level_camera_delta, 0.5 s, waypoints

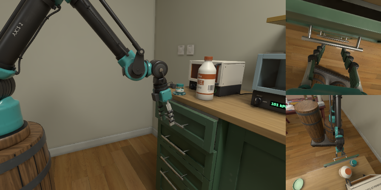R 120 303 709, 23 97 11, 44 0 -90, 57. Camera 349, 0 25 97, 100 -1 0

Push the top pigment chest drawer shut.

R524500513500500499500
